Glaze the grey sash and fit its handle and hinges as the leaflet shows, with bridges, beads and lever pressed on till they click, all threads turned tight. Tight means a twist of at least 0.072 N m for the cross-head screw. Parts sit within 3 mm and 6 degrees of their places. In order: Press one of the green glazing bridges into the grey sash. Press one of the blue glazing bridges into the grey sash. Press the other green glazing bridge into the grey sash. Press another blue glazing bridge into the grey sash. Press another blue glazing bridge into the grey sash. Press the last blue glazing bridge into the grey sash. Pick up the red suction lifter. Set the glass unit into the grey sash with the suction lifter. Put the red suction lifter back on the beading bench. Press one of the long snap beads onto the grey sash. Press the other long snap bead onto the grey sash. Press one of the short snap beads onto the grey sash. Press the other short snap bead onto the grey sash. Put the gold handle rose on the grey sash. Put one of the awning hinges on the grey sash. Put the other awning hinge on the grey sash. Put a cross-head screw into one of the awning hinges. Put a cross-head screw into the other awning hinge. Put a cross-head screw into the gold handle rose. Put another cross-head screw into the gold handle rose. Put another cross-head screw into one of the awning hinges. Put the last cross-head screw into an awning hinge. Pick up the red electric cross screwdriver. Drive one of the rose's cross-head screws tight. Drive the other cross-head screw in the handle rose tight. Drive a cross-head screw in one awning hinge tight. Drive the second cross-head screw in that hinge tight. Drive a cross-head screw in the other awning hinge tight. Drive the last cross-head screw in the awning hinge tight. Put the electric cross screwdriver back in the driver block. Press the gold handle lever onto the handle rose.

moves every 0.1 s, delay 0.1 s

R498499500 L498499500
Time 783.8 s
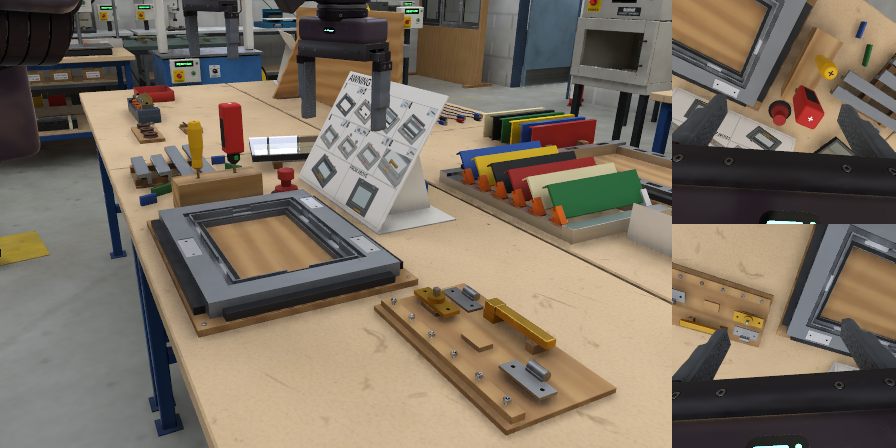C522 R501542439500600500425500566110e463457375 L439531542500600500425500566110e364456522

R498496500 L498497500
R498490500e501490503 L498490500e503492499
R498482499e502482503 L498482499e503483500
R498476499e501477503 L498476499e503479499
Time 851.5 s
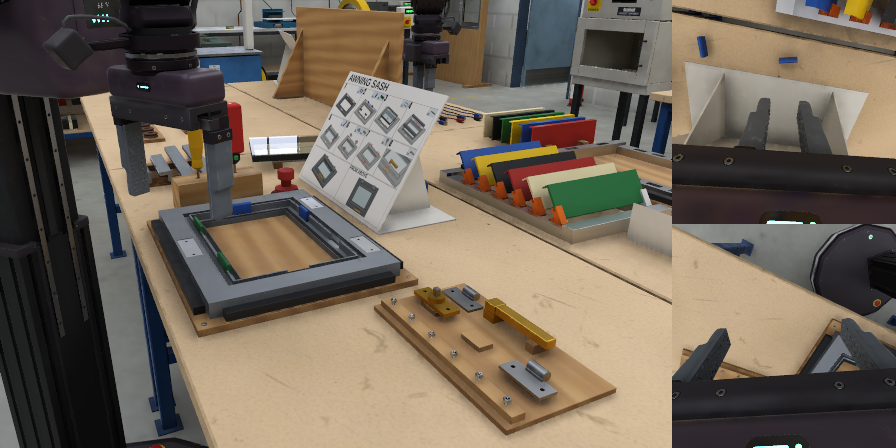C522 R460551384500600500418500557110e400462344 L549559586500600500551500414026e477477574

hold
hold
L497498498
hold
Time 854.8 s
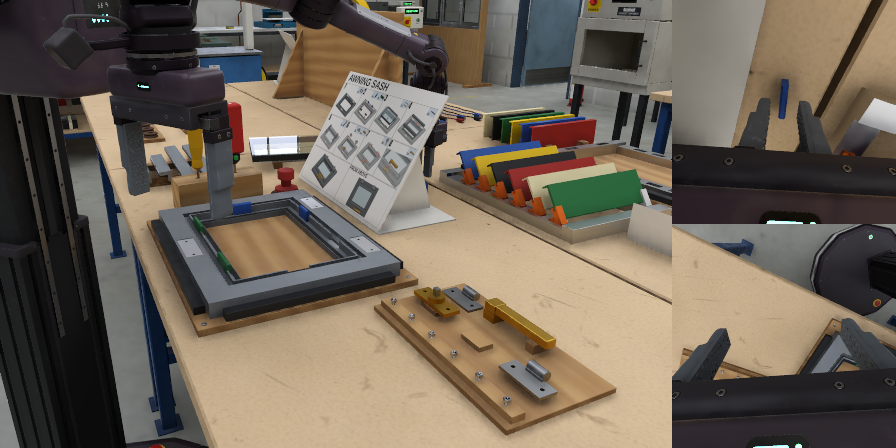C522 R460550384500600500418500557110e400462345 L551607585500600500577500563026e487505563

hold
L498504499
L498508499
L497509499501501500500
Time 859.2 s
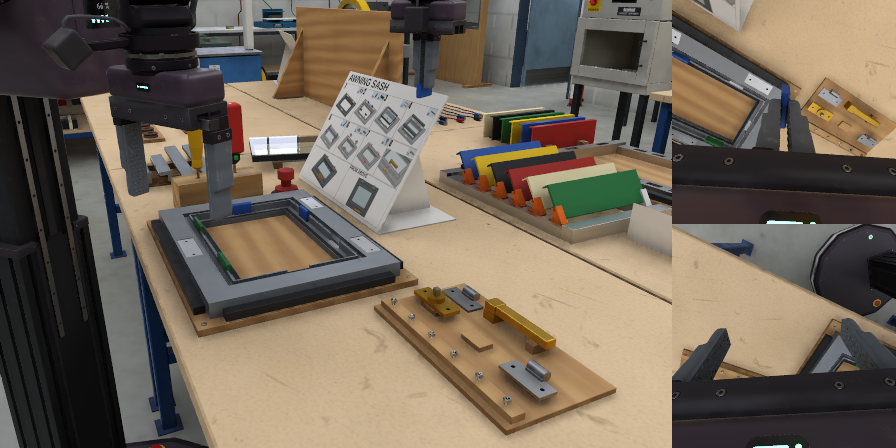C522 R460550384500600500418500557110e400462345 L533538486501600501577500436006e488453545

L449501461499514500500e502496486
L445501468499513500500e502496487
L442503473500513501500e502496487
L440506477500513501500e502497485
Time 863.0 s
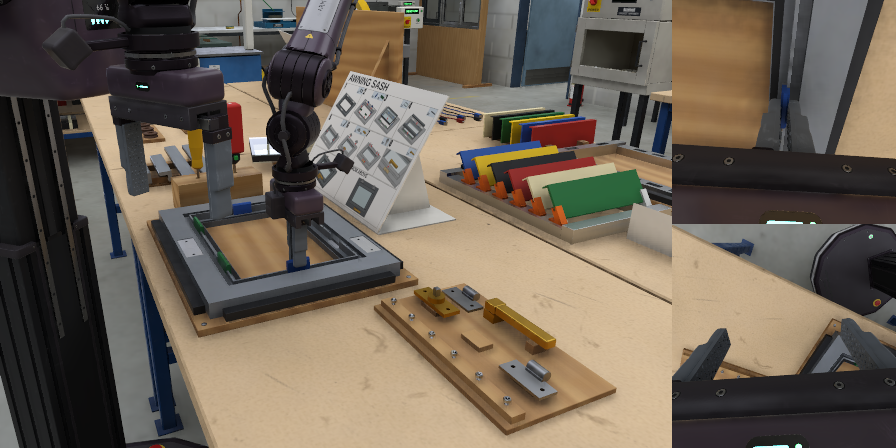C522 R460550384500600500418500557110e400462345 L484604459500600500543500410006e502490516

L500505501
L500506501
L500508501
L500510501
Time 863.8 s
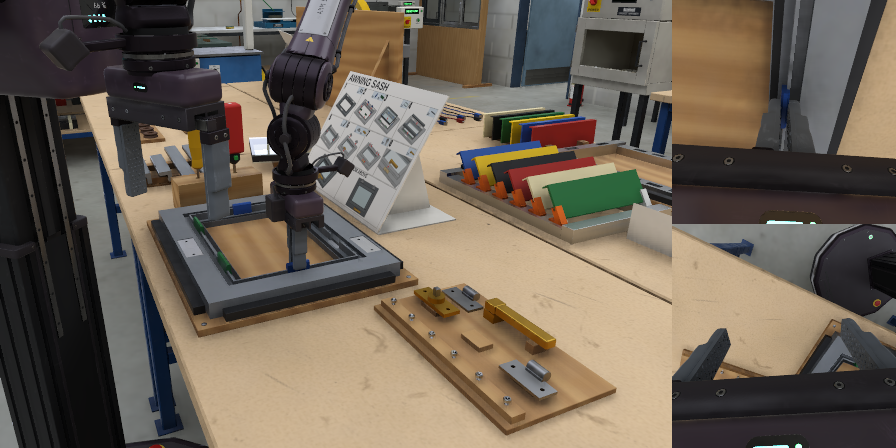C522 R460551384500600500418500557110e401462345 L484605459500600500543500410006e502491516

L501500502
L501498502
hold
L500497501
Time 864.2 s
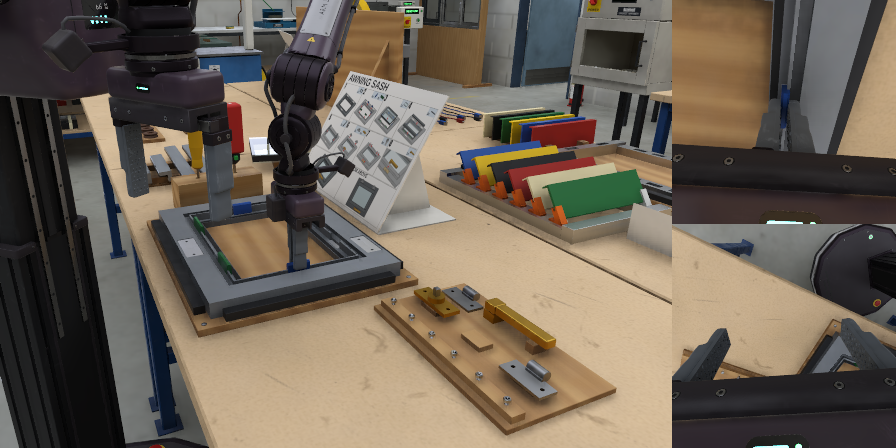C522 R460551383500600500418500557110e400462345 L484605459499600500543500410006e502491517

hold
hold
L499499501
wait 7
L499499501500500500520
hold
hold
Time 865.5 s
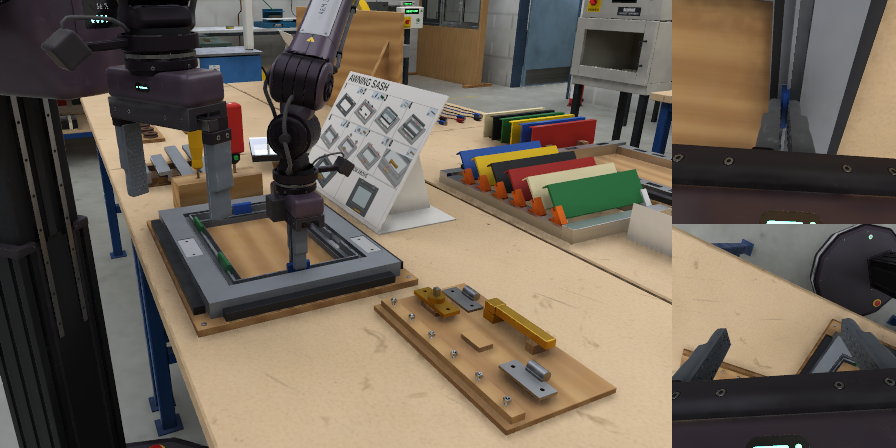C522 R460551384500600500418500557110e400462344 L484605459500600500543500410006e502491516

hold
hold
hold
L500497501
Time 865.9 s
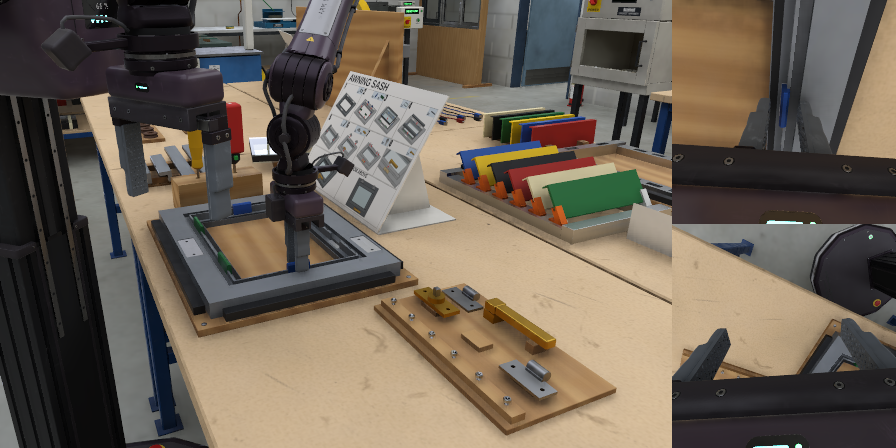C522 R460551384500600500418500557110e400462344 L484604459500600500543500410026e502491516

L500486501
L500475502
L500471502
L499474501
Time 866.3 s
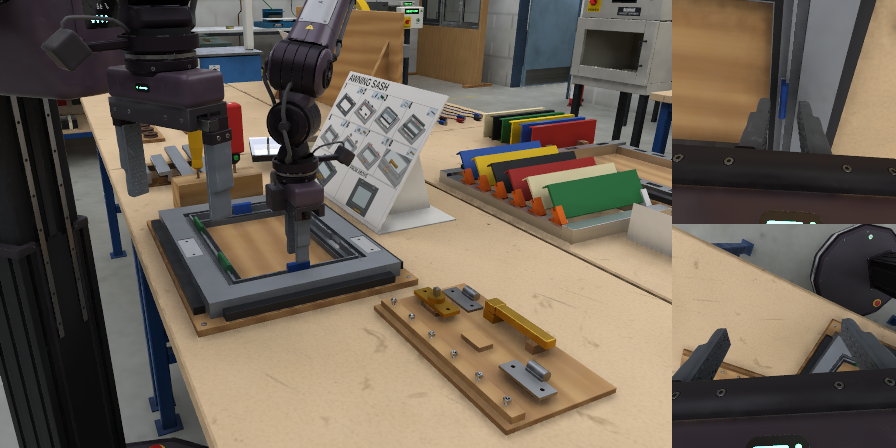C522 R460551384500600500418500557110e400462344 L484599459500600500543500410026e502487518

L499481501
L499487501
hold
L500498501
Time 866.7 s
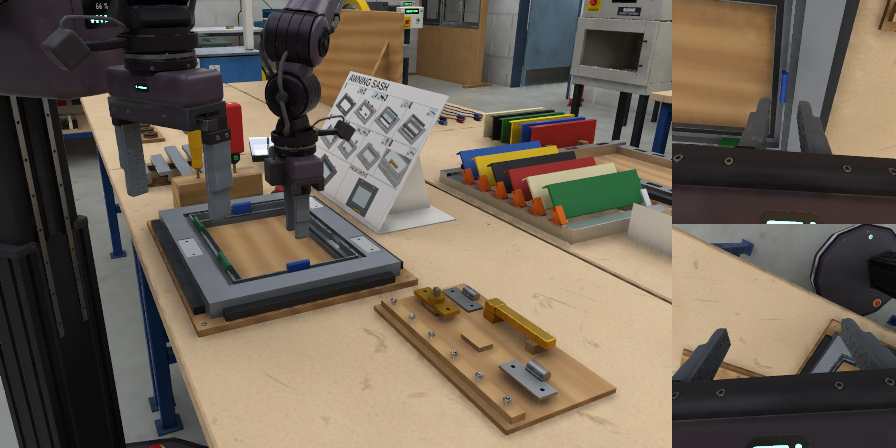C522 R460551384500600500418500557110e400462344 L484590459500600500543500410026e502482520

hold
hold
B499501499
B493504494
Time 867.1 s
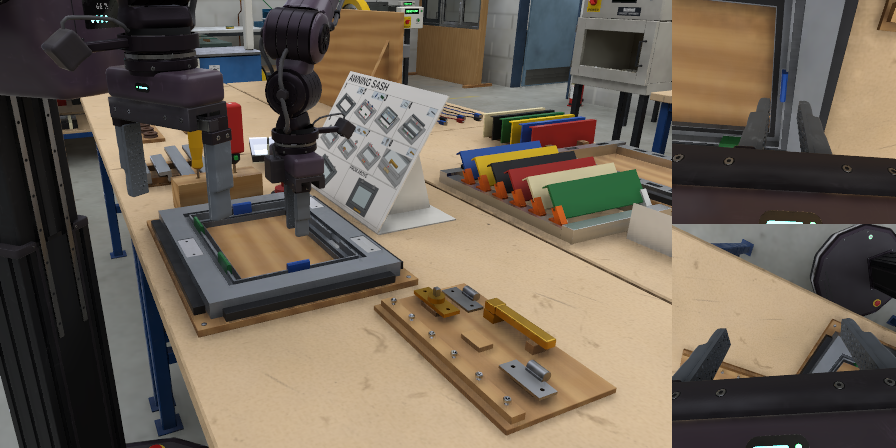C522 R460551384500600500418500557110e400462344 L484589459500600500543500410026e502482520

B481511484
B469519474
B460525466
B454529461
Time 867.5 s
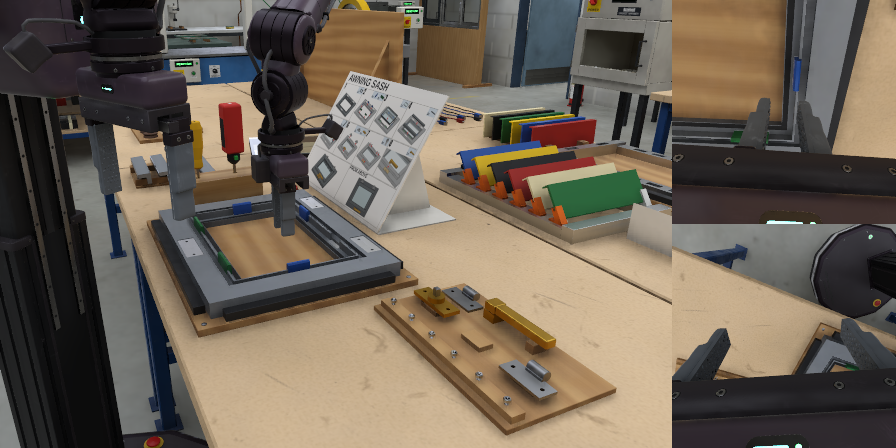C522 R448551388500600500421500562110e388462351 L476590462500600501538501407026e498482522

B451531458
B452531458
B455529461
B462524466
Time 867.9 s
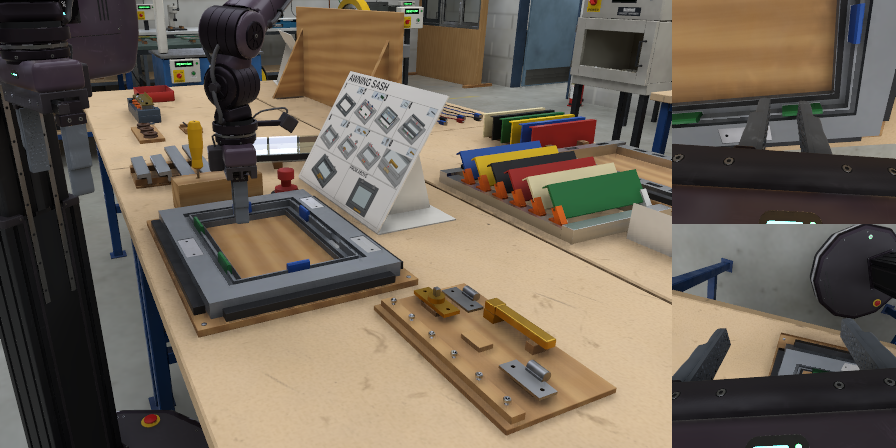C522 R420550403500600500430500571110e358462373 L458589473500600500526500403026e489482529

B471518474
B482511484
hold
hold
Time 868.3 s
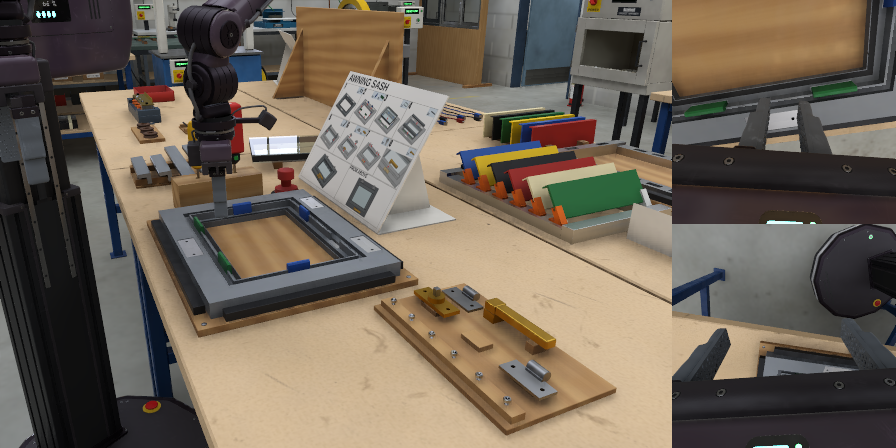C522 R407550412500600500435500576110e341462388 L450589479500600500519500402026e483482533

hold
hold
hold
hold
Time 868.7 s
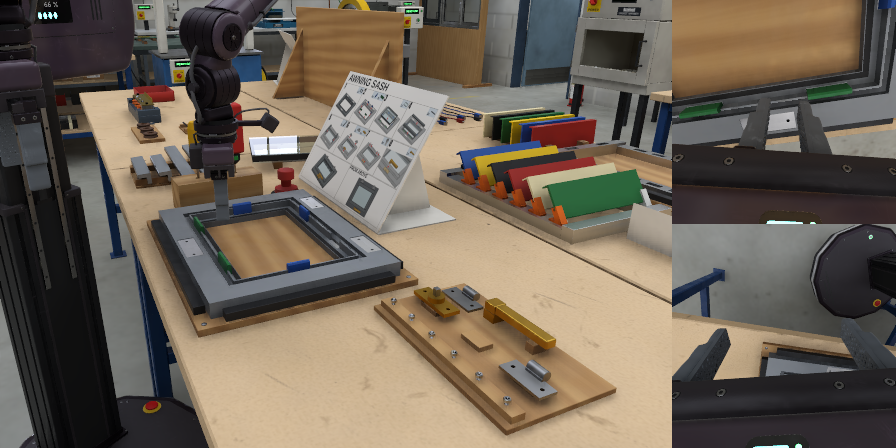C522 R409551410500600500435500576110e341462388 L451590477500600501519501402026e483482533

hold
hold
hold
hold
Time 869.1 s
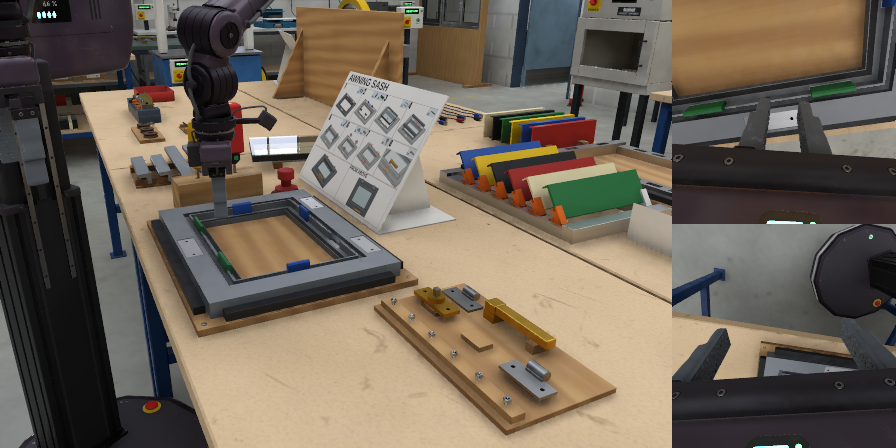C522 R408550411500600500435500576110e340462388 L450589478500600500519500402026e483482533

L509492508
L519484516
L529477524500499500500
L536472529500498500500
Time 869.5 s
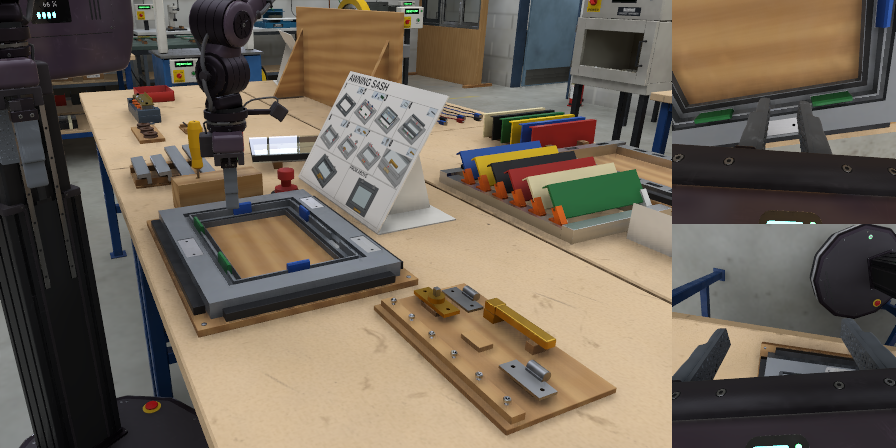C522 R408551411500600500435500576110e340462388 L456585482500600500519500402026e484480538

L540469530
L541469530500499500500e494482545
L540469531500498500500
L539468530
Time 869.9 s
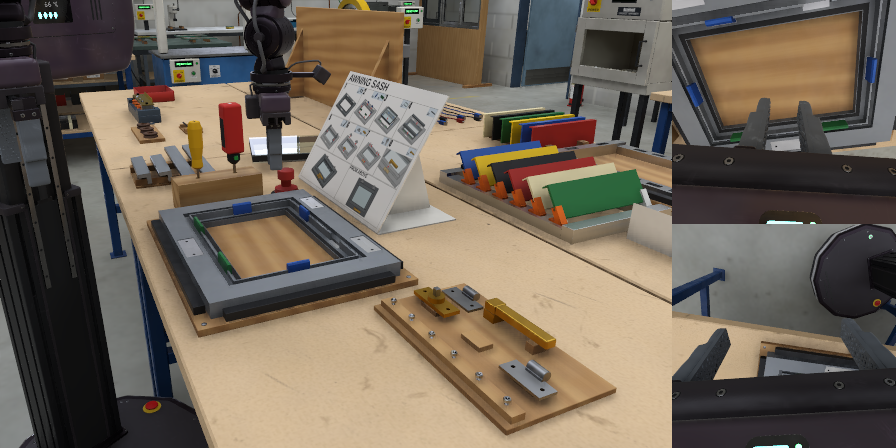C522 R408551411500600500435500576110e340462388 L475571496500600500522500402026e483472560

L540468530501499500500
L541469530501498500500
L541469531
L541470531500498499500e490494519
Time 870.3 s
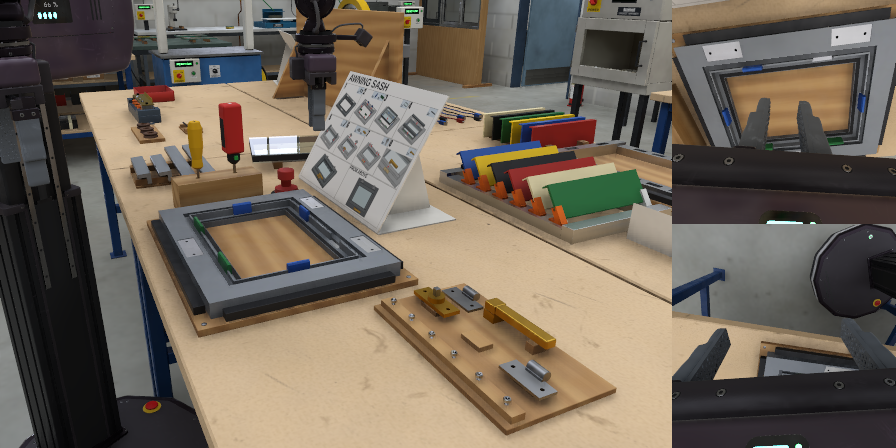C522 R408550411500600500435500576110e340462388 L493557509499600500524500403026e478469577

L541472532e491494516
L541475534500498498500e493495511
L542479536501497497500e493492508
L543482537501497496500e494491505
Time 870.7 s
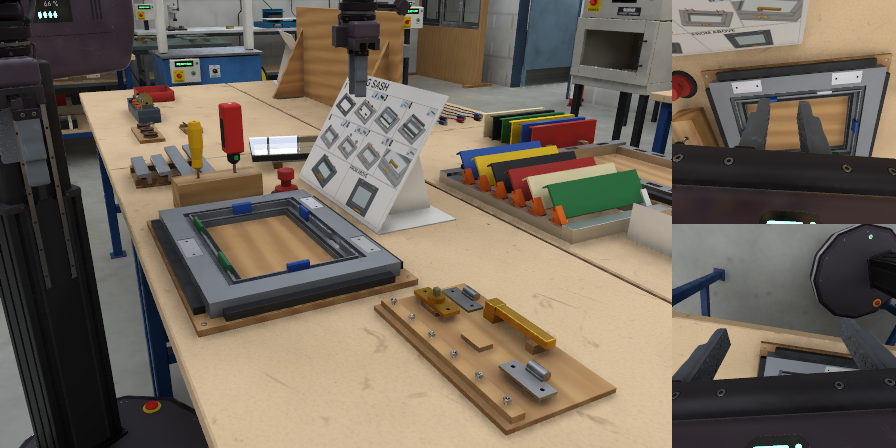C522 R408550411500600500435500576110e340462388 L512545524501600499527499404026e473467586

L543485539501497495500e495493504
L543487540500497495500e497496502
L543489540500497495500e499497499
L543492542501497494500
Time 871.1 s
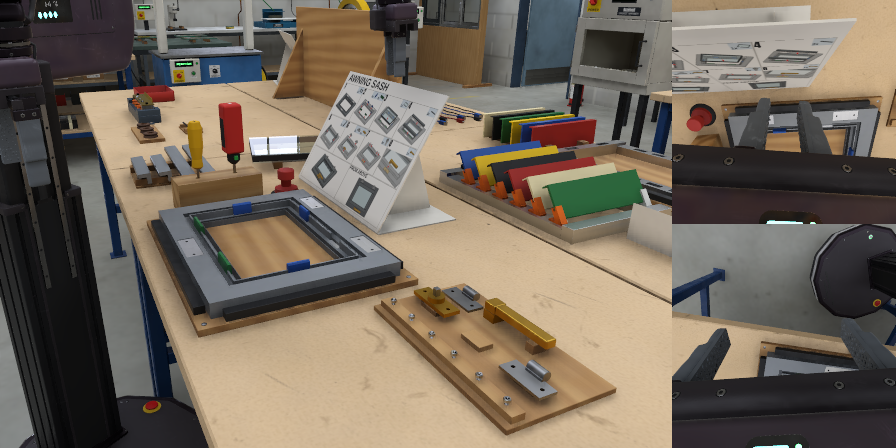C522 R408551411500600500435500576110e340462388 L531539541507600499531497405026e470465590

L539499545501497495500
L532507547501496498500
L521518549501496502500
L510527549501497505500
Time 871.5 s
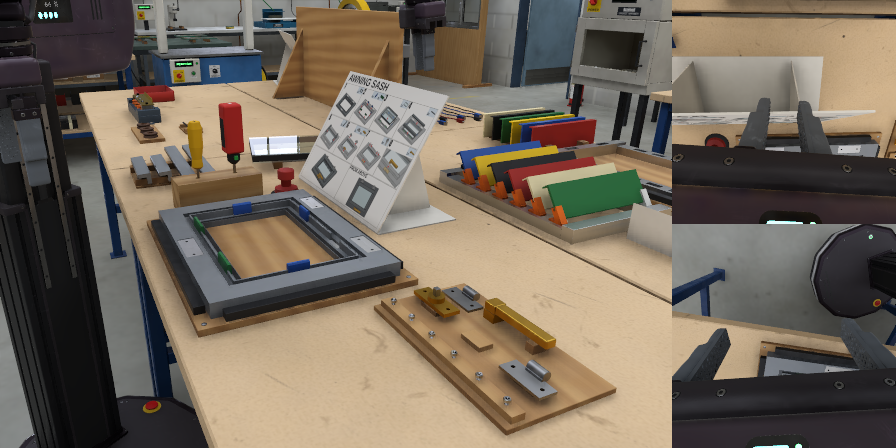C522 R408550411500600500435500576110e340462388 L547540562510599500536496407026e471466590

L501534548500498506500
L496537545500498505500e508521498
L491539543500497504500e503525505
L488540542500496502500e498527512
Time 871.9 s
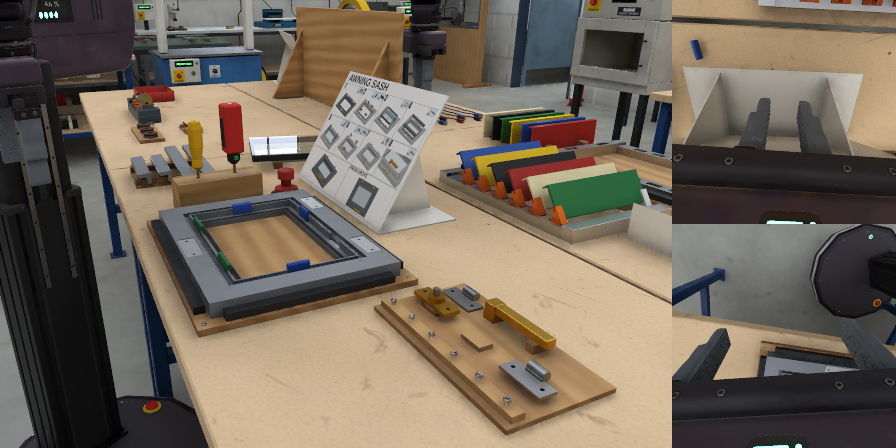C522 R408550412500600500435500576110e340462388 L548557583501600500540499408026e474473589

L486540541500496500500e494526516
L484541539500497499500e492522514
L484541538501497499500e493521513
L484541537500497499500e495521510
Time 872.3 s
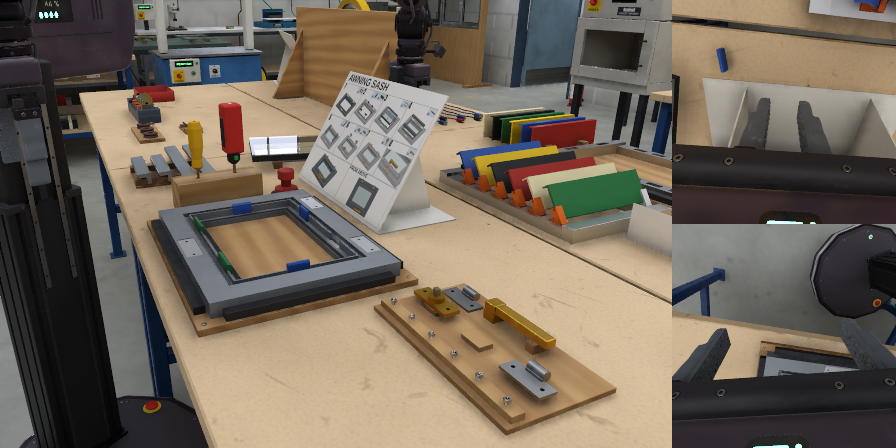C522 R408550412500600500435500576110e340462388 L542576601500600500544500410026e471484596

L483540538500496500500e497518504
L482539538500495500500e499518502
L484538534500495499500
L486536528500495499500
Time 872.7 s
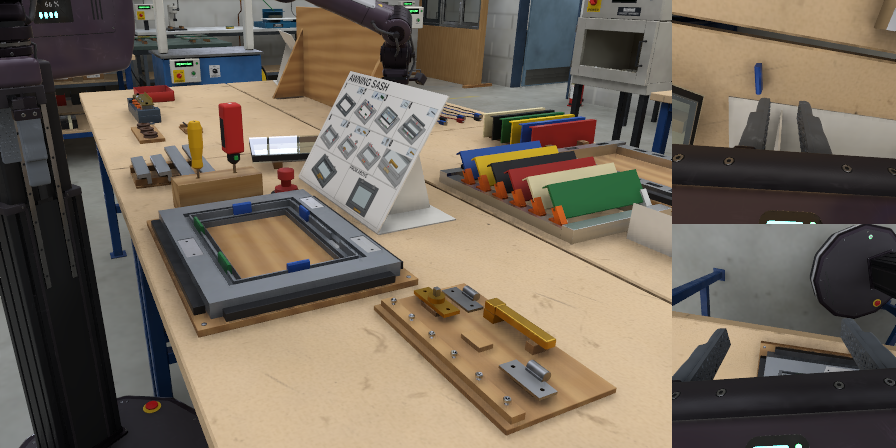C522 R408550412500600500435500576110e340462388 L535594618499600500550500414026e469493599

L490530516
L495522505501499500500
L498510499
L499502498
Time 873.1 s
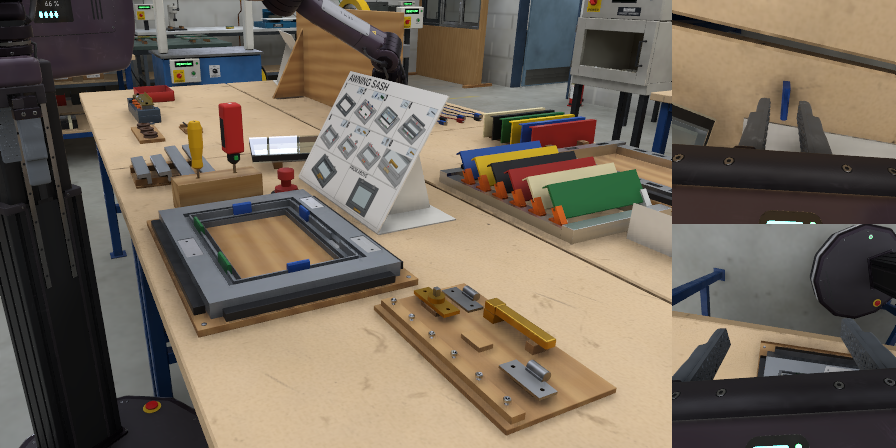C522 R408550412500600500435500576110e340462388 L532607624499600500553500415026e469500597

hold
hold
hold
hold
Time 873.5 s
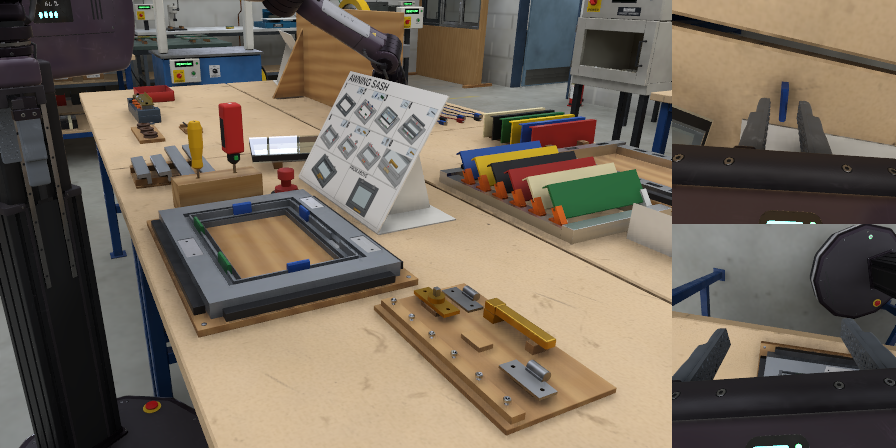C522 R408550412500600500435500576110e340462388 L532607624500600500554500416026e470500596

L498498499
L497497499
hold
hold
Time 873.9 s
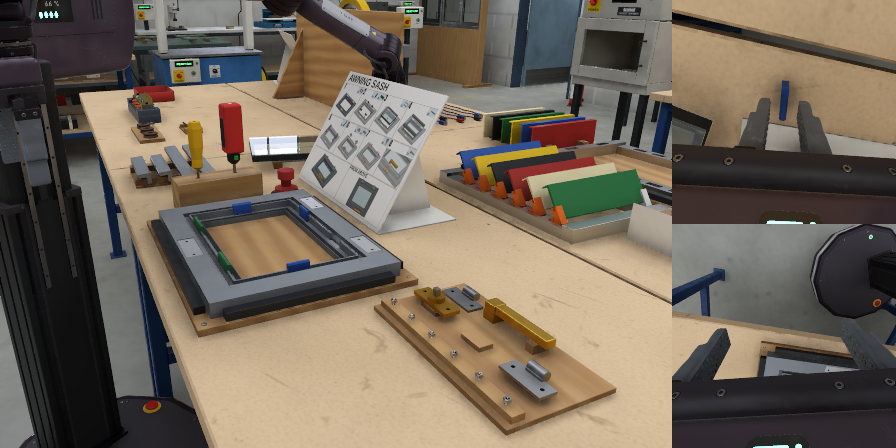C522 R408550411500600500435500576110e340462388 L531607624500600500554500416026e469500597

hold
L499504498
L499508498499499499500
L498508499
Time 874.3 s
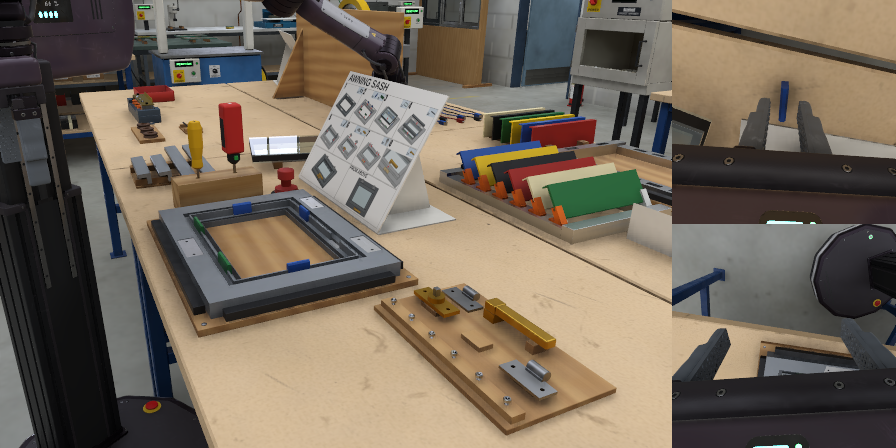C522 R408550412500600500435500576110e340462388 L532608623500600500554500416026e469500597

L498506500
hold
L498500499
hold
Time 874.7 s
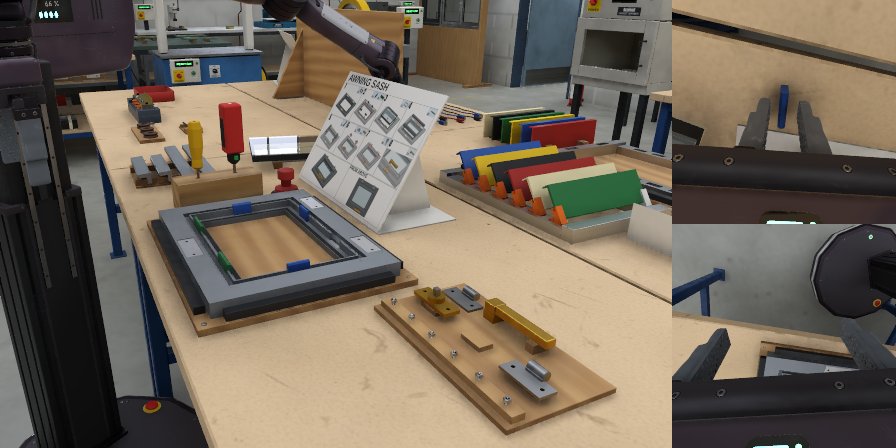C522 R408550412500600500435500576110e340462388 L532611623500600499554499416026e470502596

hold
L498498500500500500474
hold
hold
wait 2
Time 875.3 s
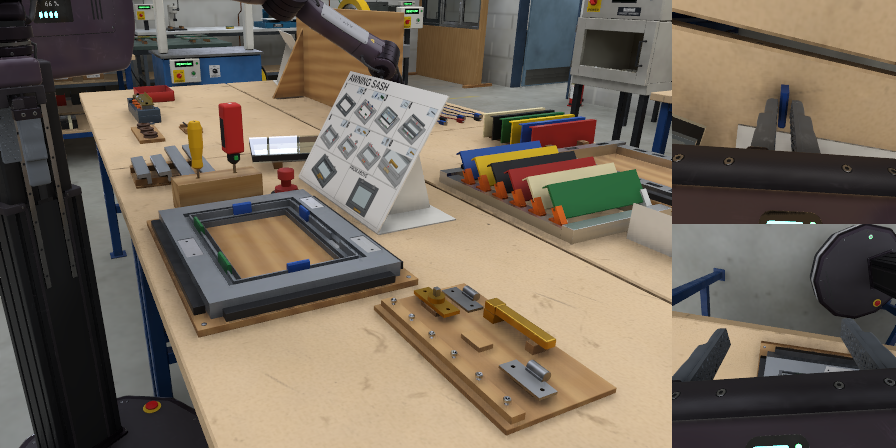C522 R408550412500600500435500576110e340462388 L531611623500600499554499416007e470502596

hold
L499497499
L499488499
L499478499
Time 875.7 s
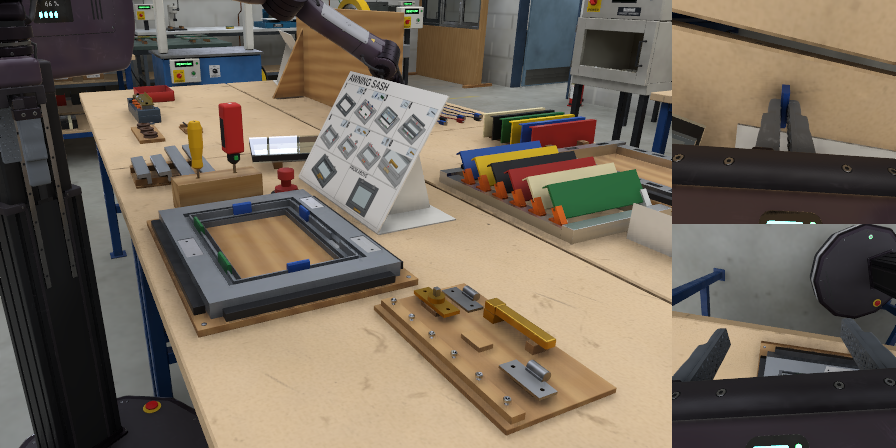C522 R408550412500600500435500576110e340462388 L532610623500600499554499416006e470502596

L503470495
L509466487501499500500
L515463478
L519462470500499501500
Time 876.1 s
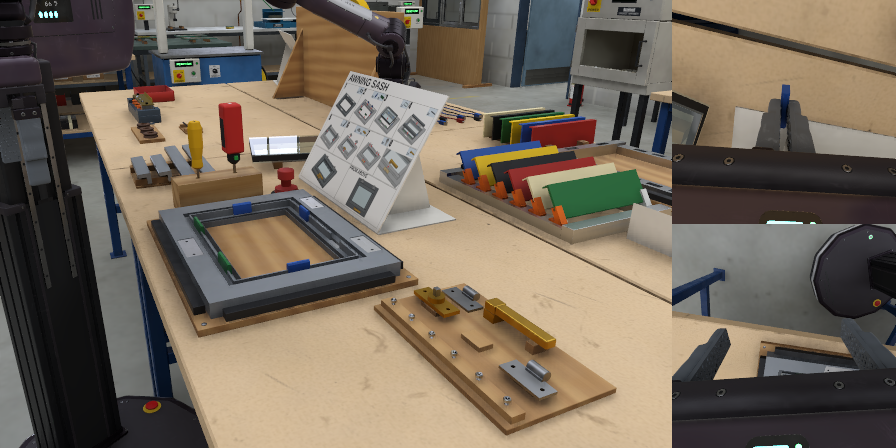C522 R408550412500600500435500576110e340462388 L535597620501600500555500416006e468496599

L517460464500496501500
L512459461501493500500
L509458461500493500500
L507458462500494500500
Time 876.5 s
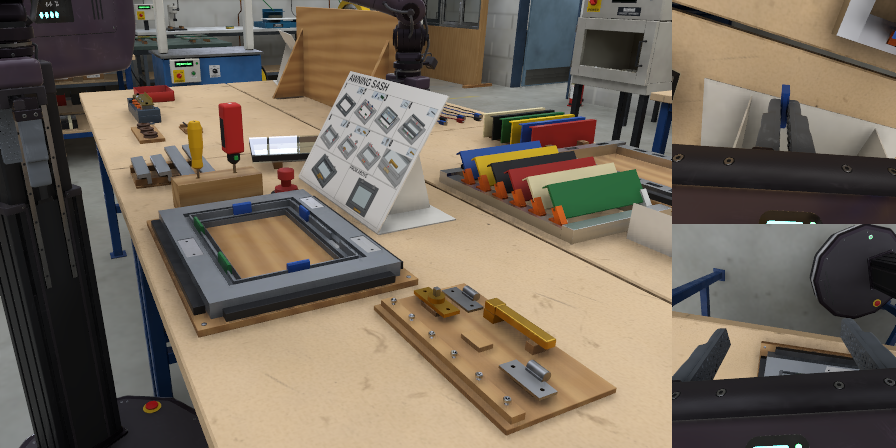C522 R409551411500600500435500576110e340462388 L543579604500600501561500421006e471490596

L507459461500494500500
L508459460500494500500e511480480
L508459459499492500500e510471478
L506458459499490498500e506469482
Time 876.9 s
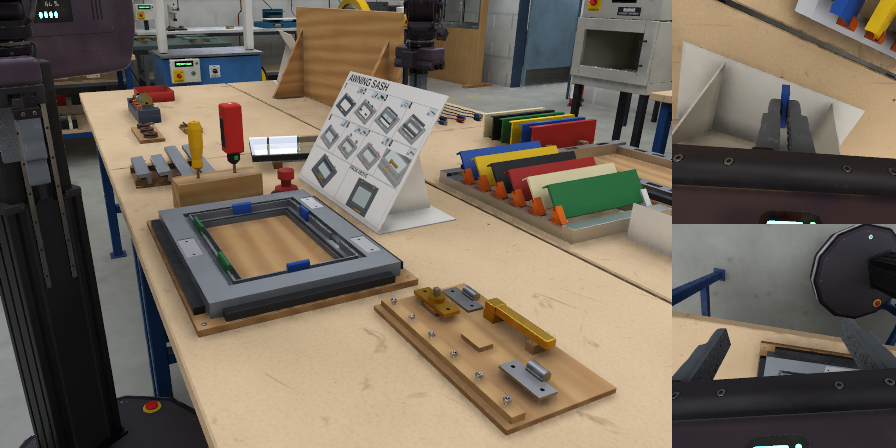C522 R408550412500600500435500576110e340462388 L547561586501600500568500427006e474483591

L503458460499488496500e502472488
L501459460499486495500e499476491
L498462459499485494500e498477492
L493467456499484495500e497480492
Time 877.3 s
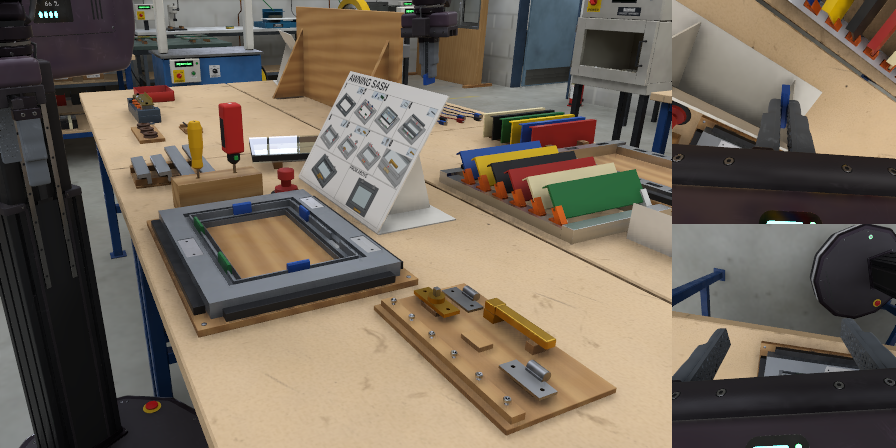C522 R408550411500600500435500576110e340462388 L550543568507600500581494442006e474470587

L484477453500482497500e498484492
L476488451500482499500e500487491
L469500452499483501500e502491490
L465509455499485503500e504496488
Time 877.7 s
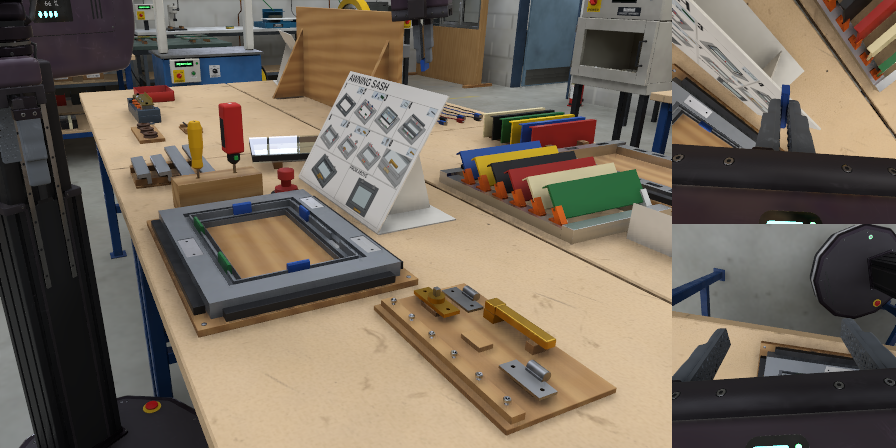C522 R408550411500600500435500576110e340462388 L542535547511599502593490465006e472463585

L463513457498486504500e506500487
L463515457498486505500
L464518458498486505500
L465523459498487504500
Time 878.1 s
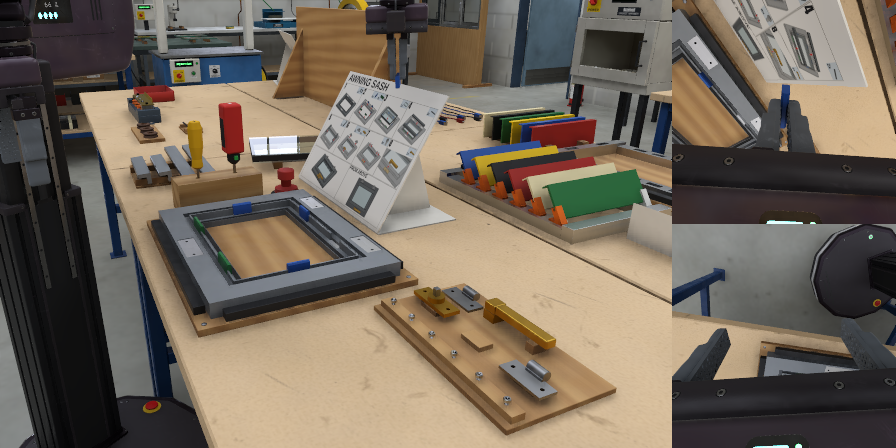C522 R408550411500600500435500576110e340462388 L527541527505600502599496487006e474462581

L467528461498486503500
L470532464498486502500e510508480
L473537467498486501500
L475541470499486501500
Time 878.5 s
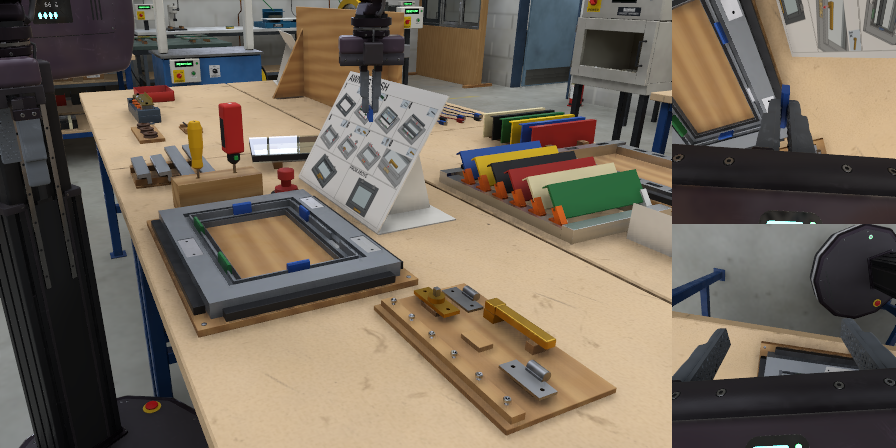C522 R408550411500600500435500576110e340462388 L513554510501600501600499508006e478465574

L478545472499487500500
L480547475499487500500
L481548476499487500500e509521471
L482547478500487499500
